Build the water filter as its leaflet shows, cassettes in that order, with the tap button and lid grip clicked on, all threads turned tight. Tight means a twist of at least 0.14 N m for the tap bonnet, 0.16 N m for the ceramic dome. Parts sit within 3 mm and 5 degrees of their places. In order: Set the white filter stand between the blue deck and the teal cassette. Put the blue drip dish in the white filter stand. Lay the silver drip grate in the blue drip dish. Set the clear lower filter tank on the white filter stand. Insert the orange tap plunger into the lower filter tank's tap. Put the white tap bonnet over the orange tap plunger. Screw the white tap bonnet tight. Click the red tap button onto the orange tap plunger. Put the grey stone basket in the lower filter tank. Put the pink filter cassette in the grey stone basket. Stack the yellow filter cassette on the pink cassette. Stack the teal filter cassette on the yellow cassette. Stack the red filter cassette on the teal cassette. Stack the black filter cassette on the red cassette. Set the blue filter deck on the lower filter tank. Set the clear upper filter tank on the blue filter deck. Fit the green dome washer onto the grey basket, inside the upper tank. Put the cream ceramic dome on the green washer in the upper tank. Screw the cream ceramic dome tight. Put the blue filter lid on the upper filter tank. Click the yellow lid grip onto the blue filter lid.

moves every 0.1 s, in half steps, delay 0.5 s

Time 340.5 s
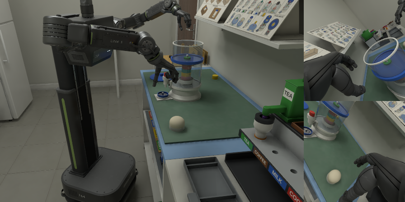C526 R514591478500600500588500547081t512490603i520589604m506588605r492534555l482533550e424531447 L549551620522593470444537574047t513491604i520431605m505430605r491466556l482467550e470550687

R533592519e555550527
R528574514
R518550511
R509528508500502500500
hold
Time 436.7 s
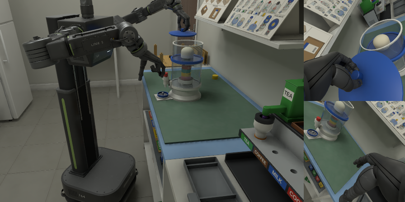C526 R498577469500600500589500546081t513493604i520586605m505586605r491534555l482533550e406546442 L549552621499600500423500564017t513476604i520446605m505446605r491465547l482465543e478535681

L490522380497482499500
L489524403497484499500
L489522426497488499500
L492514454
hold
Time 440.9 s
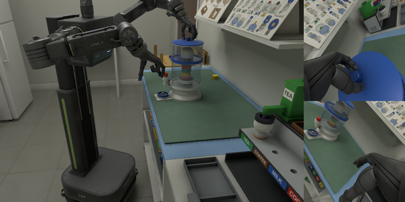C526 R498577469500600501589500546081t513493604i520586605m505586605r491534555l482533550e406546442 L549560578502600499416502554034t513485604i520437605m505437605r492466554l482467549e493517659

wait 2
L499478504500498500500t500505500i500494500m500494500
L499460511498494501500t500510500i500489500m500489500
L503458529496486501500
L507468548493476504500
L511484568491466505500t500503500
L515498581489458505500e481526539
L517510587487454506500
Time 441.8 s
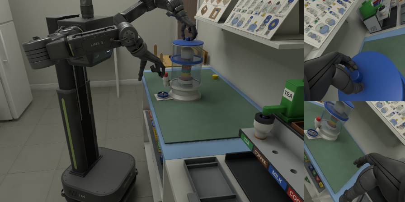C526 R498577469500600501589500546081t513493604i520586605m505586605r491534555l482533550e406546442 L549559579501600499416502554039t513486604i520435606m505434605r492466555l482467550e493516659

L517520589487452504500
L515526588487452504500
L514530586486452502500
L512532586486452502500
L512536586486452502500
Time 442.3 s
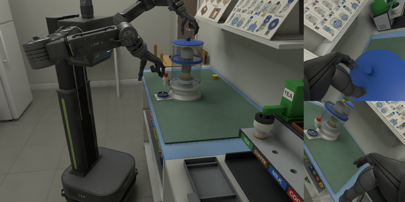C526 R498577469500600501589500546081t513493604i520586605m505586605r491534555l482533550e406546442 L551554589499600493407502537056t512495605i520427606m505426605r492466555l482467550e489519666

L512538584485452500500
L513542582487452498500
L512546578487452498500
L511550574487452498500
L508556567486454496500
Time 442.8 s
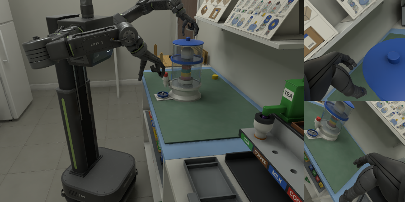C526 R498577469500600501589500546081t513493604i520586605m505586605r491534555l482533550e406546442 L555560606501599483400501505056t512495605i520426606m505426605r492466555l482467550e483527675

L506562559488454495500
L504564547490458495500
L502564535490462495500
L501556523492468494500
L498544513492474496500
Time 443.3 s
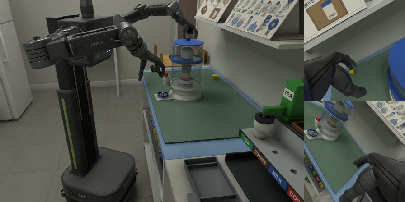C526 R498577469500600501589500546081t513493604i520586605m505586605r491534555l482533550e406546442 L558569621508596475404501472056t512495605i520426606m505426605r492466555l482467550e479536681

L498528507
L497514503
hold
hold
hold
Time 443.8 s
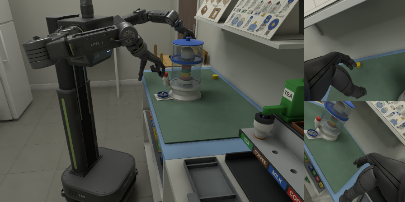C526 R498577469500600500589500546081t513493604i520586605m505586605r491534555l482533550e406546442 L560581629518594471415501448056t512495605i520426606m505426605r492466555l482467550e477542683

R498500501 L497500499
R498508501e503510501 L497508499e504512499
R498522501e503524501 L498522501e502526499
R498542501e503544501 L498540501e502546499
R498558501e502558499 L498556501e502556499
R498568501e502562499 L498568501e502558499
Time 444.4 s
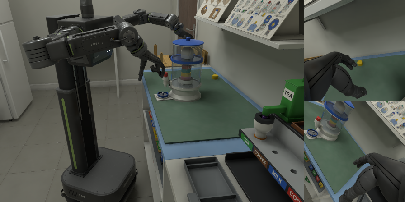C526 R498577469500600500589500546081t513493604i520586605m505586605r491534555l482533550e406546442 L560584629520593471418500443056t512495605i520426606m505426605r492466555l482467550e477542683

R497566499e500558500 L498566501e502554499
R497560499e500554500 L498558501e502552499
R497552499e502552499 L496552501e501550497
R498552501e503556501 L496552501e502552499
R498550501e503554501 L498550501e502552499
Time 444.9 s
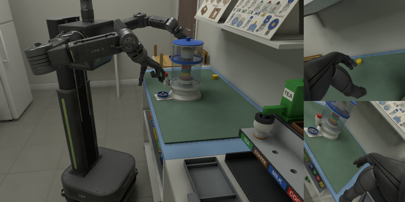C526 R498585469500600500589500546081t513493604i520586605m505586605r491534555l482533550e406554442 L560592629520593471418500443056t512495605i520426606m505426605r492466555l482467550e477550683

R498550501e503554501 L498548501e502552499
R498538501e504550501 L498538501e501550497
R498524501
hold
hold
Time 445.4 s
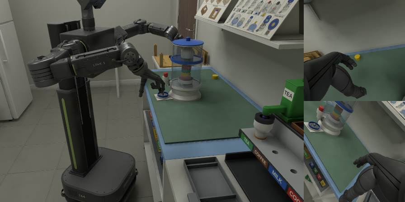C526 R498596469500600501589500546081t513493604i520586605m505586605r491534555l482533550e406564442 L560603630520593471418500443056t512495605i520426606m505426605r492466555l482467550e477561683

hold
L497500499
hold
Le501484497
Le501474496
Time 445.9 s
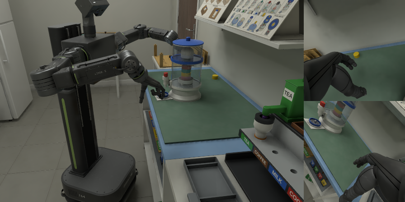C526 R498601469500600500589500546081t513493604i520586605m505586605r491534555l482533550e406571442 L560608630520593471418500443056t512495605i520426606m505426605r492466555l482467550e477567683

Le500462494
Le500452492
Le500440487
L498496507500496500500e500440485
L495490516500490500500e496452489
L495484531499480498500e489468497
